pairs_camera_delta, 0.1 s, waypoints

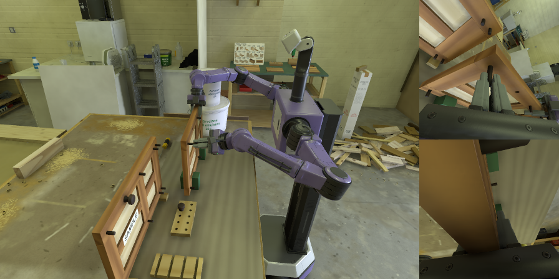R -72 -116 1336, -4 99 15, 99 6 -9, 28. L -53 18 1040, -83 8 55, 7 -97 24, 9. Base. Camera 866, 0 -86 -51

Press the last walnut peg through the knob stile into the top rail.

R: position x=-3 y=+12 z=+6 rotation rx=-0.8 ry=-0.1 rz=-0.5 grip=-10 | L: position x=-7 y=+1 z=+2 rotation rx=+0.3 ry=+0.2 rz=-0.9 grip=-9 | base forward=+0 left=+0 turn_left=+0.0
